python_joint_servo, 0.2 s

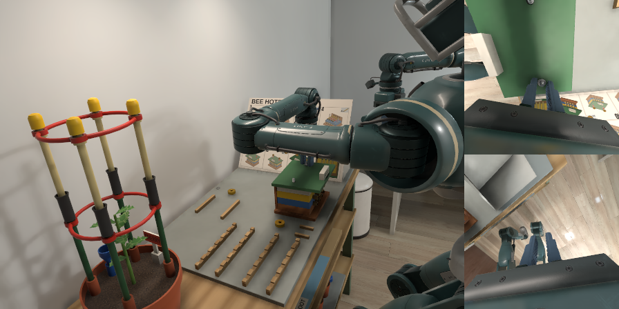R joints 118 63 -102 131 -72 91 65, 329 -228 194, 0 1 -100, 3 -100 -1, 18. L joints 92 29 -88 106 -87 93 171, 419 77 135, 0 0 -100, 100 7 0, 19. Torso joints 302. Base. Camera -236 798 566, 77 -51 -37, -58 -80 -11
right.servo_j([2.054, 1.103, -1.783, 2.278, -1.256, 1.594, 1.128])
right.gripper.move(0.018)
left.servo_j([1.612, 0.511, -1.537, 1.849, -1.526, 1.615, 2.984])
left.gripper.move(0.019)
torso.move(0.302)
base.move(0.000, 0.000, 0.000)

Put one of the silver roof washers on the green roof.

left.servo_j([1.611, 0.511, -1.537, 1.850, -1.527, 1.614, 2.984])
left.gripper.move(0.029)
